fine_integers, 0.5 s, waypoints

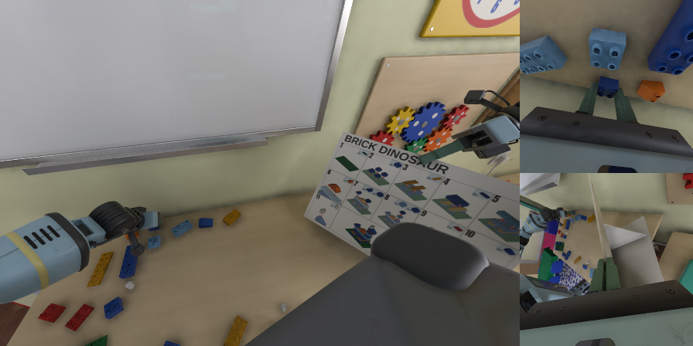R 289 -553 320, 43 59 -68, 32 -81 -49, 3. L 672 131 22, 50 -14 -85, 26 97 -1, 31. Base. Camera 178 -40 565, 67 -36 -65, -47 -88 0
28850,-55321,32000,-24267,-2404,-7032,275,67228,13077,2249,3405,25776,-1058,3077,0,0,0

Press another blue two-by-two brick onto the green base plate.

28814,-55339,32047,-24224,-2377,-7011,0,67121,13176,3794,3395,25775,-1067,35,6,-56,-3
